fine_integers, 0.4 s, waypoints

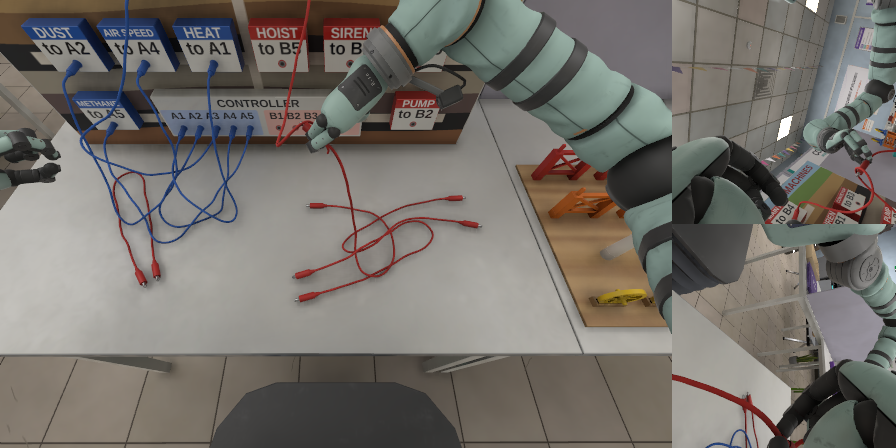R 476 22 224, 24 45 -86, -77 62 11, 0, tips 14 32 90, 16 45 91, 5 37 53. L 410 309 261, 54 -67 -51, 3 62 -79, 7, tips 15 -26 90, 15 -54 91, 6 -37 63. Base. Head 0 46. Camera 178 1 501, 52 0 -85, 0 -100 0
47641,2241,22425,-11185,24328,4431,0,1447,3190,9021,1562,4524,9128,515,3735,5301,40959,30885,26118,-2943,23326,-11481,672,1472,-2587,9009,1466,-5375,9139,554,-3663,6272,0,0,0,-5,8097

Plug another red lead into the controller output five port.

48312,643,32485,-8125,25399,4982,0,1647,4290,8421,1763,3424,8441,513,3688,5346,40951,30890,26108,-2946,23330,-11475,729,1502,-2552,9019,1504,-5344,9175,553,-3671,6290,4,-2,-1,6,8095
